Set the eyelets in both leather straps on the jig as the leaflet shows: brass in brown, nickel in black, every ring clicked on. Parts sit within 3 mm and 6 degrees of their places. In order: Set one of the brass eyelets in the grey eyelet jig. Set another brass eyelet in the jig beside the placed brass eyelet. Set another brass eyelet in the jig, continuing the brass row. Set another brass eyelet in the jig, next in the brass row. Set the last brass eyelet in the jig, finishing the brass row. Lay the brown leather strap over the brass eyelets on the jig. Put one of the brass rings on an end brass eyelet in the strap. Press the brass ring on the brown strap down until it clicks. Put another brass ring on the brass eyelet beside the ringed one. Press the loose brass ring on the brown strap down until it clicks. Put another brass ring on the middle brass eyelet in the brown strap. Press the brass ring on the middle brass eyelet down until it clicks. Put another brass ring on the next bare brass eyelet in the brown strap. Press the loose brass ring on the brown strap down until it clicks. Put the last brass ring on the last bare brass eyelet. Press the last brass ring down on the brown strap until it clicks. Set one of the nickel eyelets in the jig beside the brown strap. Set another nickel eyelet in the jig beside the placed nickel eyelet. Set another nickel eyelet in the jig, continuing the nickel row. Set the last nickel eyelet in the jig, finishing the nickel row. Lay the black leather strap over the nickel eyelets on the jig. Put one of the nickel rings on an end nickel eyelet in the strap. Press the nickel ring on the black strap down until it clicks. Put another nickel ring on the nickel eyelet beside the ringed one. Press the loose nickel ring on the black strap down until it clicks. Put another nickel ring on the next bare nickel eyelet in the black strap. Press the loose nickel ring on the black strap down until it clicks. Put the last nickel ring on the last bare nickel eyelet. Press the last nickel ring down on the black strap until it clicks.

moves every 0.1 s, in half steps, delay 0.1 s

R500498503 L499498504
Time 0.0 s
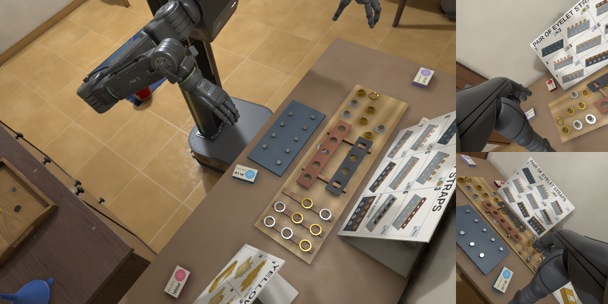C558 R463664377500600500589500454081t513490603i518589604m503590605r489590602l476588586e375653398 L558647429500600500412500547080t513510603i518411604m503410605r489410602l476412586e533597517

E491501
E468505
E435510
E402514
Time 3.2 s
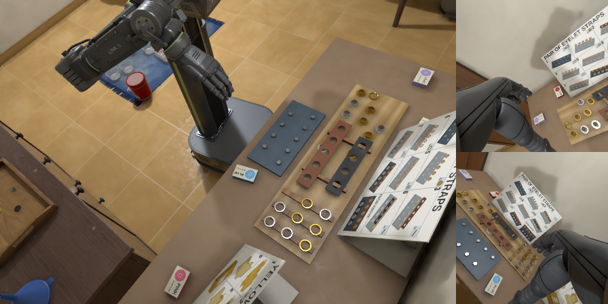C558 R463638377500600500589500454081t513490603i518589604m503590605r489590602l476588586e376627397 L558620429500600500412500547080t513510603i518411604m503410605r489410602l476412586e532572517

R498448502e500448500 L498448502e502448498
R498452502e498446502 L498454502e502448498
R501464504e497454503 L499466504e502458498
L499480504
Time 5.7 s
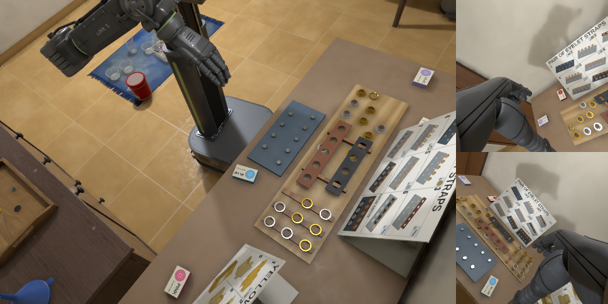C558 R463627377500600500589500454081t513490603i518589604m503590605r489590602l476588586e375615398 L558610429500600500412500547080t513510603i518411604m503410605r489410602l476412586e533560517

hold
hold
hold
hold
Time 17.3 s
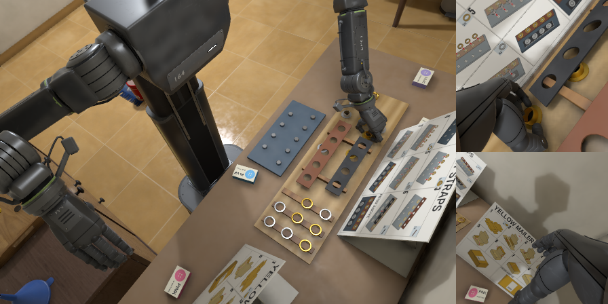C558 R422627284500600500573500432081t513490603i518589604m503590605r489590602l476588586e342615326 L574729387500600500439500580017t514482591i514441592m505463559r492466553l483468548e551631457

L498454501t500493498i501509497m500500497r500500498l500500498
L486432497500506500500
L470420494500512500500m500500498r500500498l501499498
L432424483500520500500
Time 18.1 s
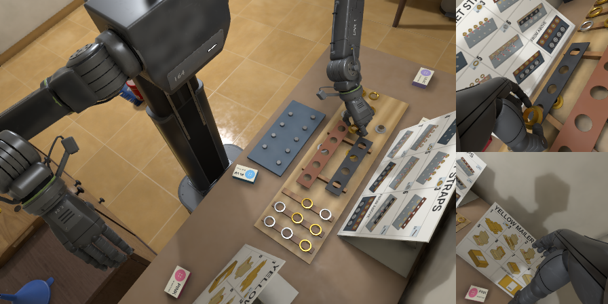C558 R422627284500600500573500432081t513490603i518589604m503590605r489590602l476588586e342615326 L559712383501600500450500587017t514482591i514441592m505463554r492466549l482466544e553621462

L346500460501528502500e504532454
L344504461500528500500e503540439
L345504463498528501500e499544430
L347508462498528501500r499499499
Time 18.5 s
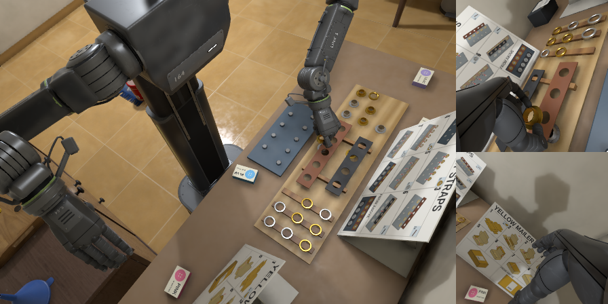C558 R422627284500600500573500432081t513490603i518589604m503590605r489590602l476588586e342615326 L531711376500600500466500594018t514482591i514441592m505462552r492466548l482465543e553625454

L352514464499528503500
L368522467501524502500
L389530474500522500500e476554426
L425540482500516500500e477546445
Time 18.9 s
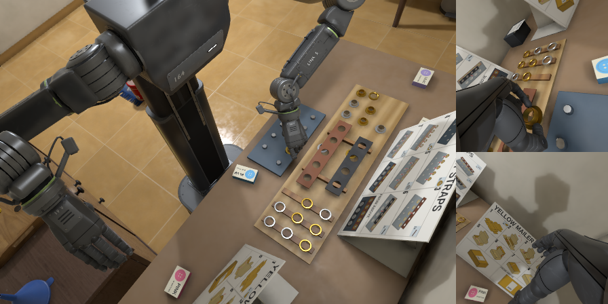C558 R422627284500600500573500432081t513490603i518589604m503590605r489590602l476588586e342615326 L507714370500600500481500598018t514482591i514441592m505462552r491465547l482465543e552634441

L455544489498514501500e482534464
L480534497
hold
hold
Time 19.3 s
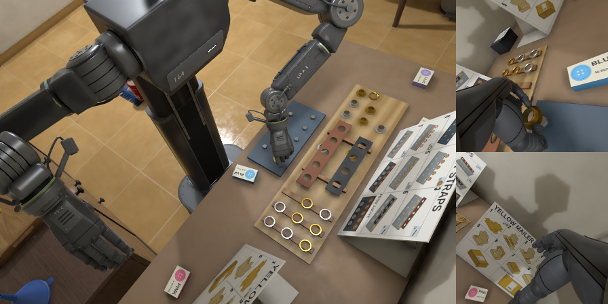C558 R422627284500600500573500432081t513490603i518589604m503590605r489590602l476588586e342615326 L499720367500600500487500599018t514482591i514441592m505462552r491465547l482465543e548641434

hold
hold
L499510503
L499522503
L499530503
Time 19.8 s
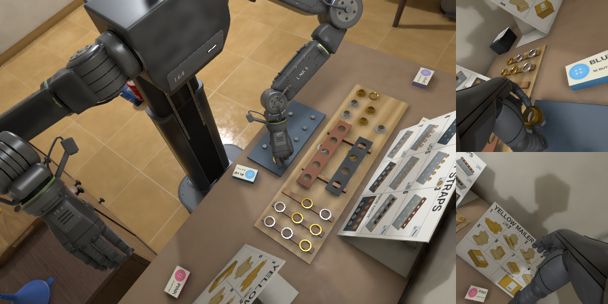C558 R422627284500600500573500432081t513490603i518589604m503590605r489590602l476588586e342615326 L499722368500600500488500599018t514482591i514441592m505462552r491465547l482465543e548641434

L499530503
L499526503
L501518502t500494498i501506498r500499500
L501512502t500498499i500502499
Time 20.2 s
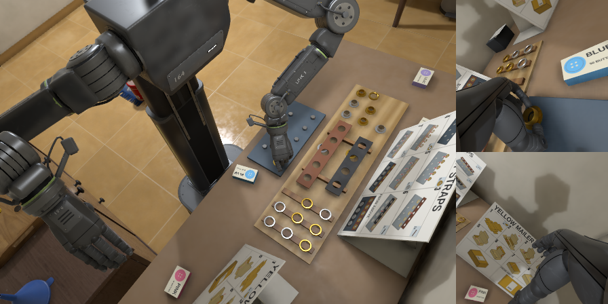C558 R422627284500600500573500432081t513490603i518589604m503590605r489590602l476588586e342615326 L499726368500600500488500599018t514482591i514441592m505462552r491465547l482465543e546644434

Lt500501500i500499500r500501500
Lt500502500r500501500
L499500503t500503500i500497500
Lt499506500i499493500m500501504r500500502l500500501
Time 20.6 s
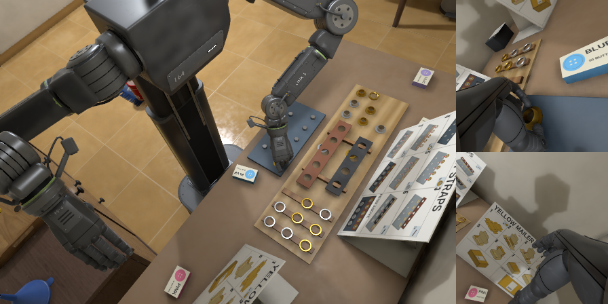C558 R422627284500600500573500432081t513490603i518589604m503590605r489590602l476588586e342615326 L499728367500600500488500599019t514483591i514440592m505462552r491465548l482465543e546645434

Lm500502506r500501503l500501504
Lt499503500m500501507
Lm500500505r500501505l500501502
Lm500499504l500500501
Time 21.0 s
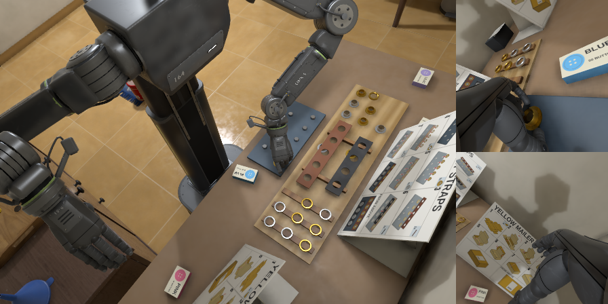C558 R422627284500600500573500432081t513490603i518589604m503590605r489590602l476588586e342615326 L499728368500600500488500599026t513488591i513434592m505464559r491466550l482466547e546645434

Lm500500503l500500501
Lr500500502
Ll500500501
Ll501500501
Lr500500501l501500501
hold
Ll500500501
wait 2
L501500504
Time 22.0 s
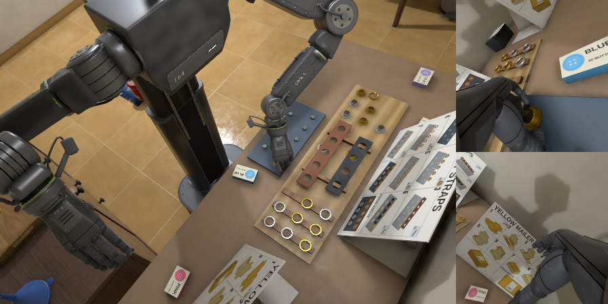C558 R422627284500600500573500432081t513490603i518589604m503590605r489590602l476588586e342615326 L499728368500600500488500599027t513488591i513434592m505464562r492467555l482467549e546645434

hold
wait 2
L499484503
L500464504
L509436507500496500500e523458509
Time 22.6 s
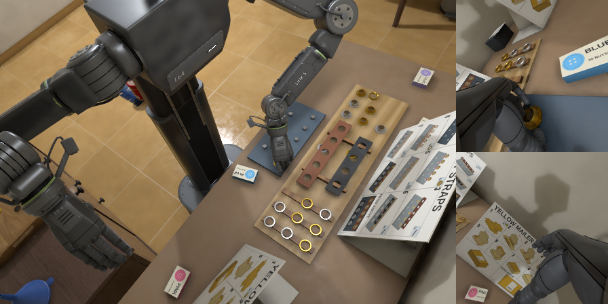C558 R422627284500600500573500432081t513490603i518589604m503590605r489590602l476588586e342615326 L499727368500600500488500599027t513488591i513434592m505464562r492467555l482467549e546645434

L527418515500494500500
L566420533500490500500
L603436551500488500500
L632460565500488500500e525418610
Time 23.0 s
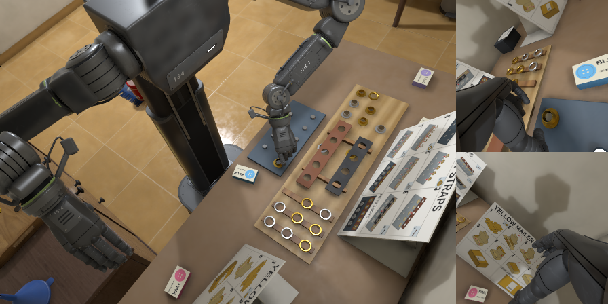C558 R422627284500600500573500432081t513490603i518589604m503590605r489590602l476588586e342615326 L502718369500600500486500599027t513488591i513434592m505464562r492467555l482467549e550637438

L645478571500488500500e513422613
L652492573500486500500e501432604
L652498573500486500500e489448600
L652502575500486500500e483458590
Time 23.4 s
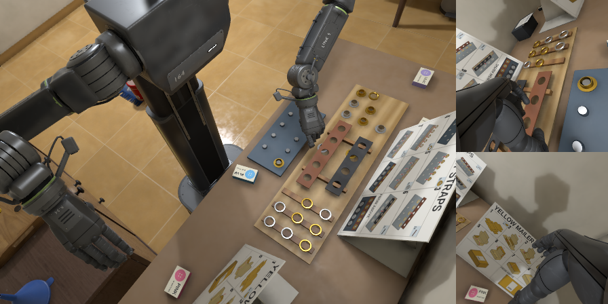C558 R422627284500600500573500432081t513490603i518589604m503590605r489590602l476588586e342615326 L523711379500600500479500598027t513488591i513434592m505464562r492467555l482467549e553624456

L652504575500486500500
L652508575500486500500
L647516572501486497500
L631528564501488497500
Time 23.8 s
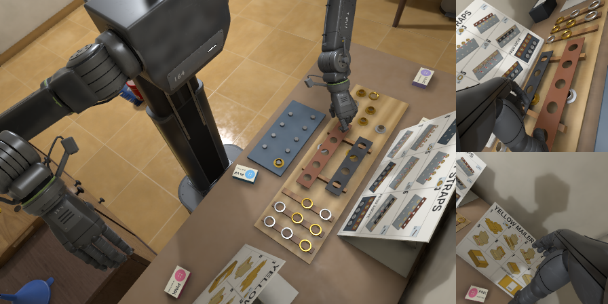C558 R422627284500600500573500432081t513490603i518589604m503590605r489590602l476588586e342615326 L551712392499600500471500596027t513488591i513434592m505464562r492467555l482467549e551618469

L610540554501490497500
L574548536500492500500
L541550523500492500500
L515536511
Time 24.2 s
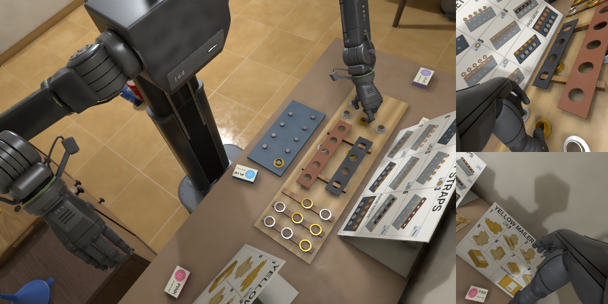C558 R422627284500600500573500432081t513490603i518589604m503590605r489590602l476588586e342615326 L571718401499600500465500594027t513488591i513434592m505464562r492467555l482467549e551618469

L504520505
hold
hold
hold
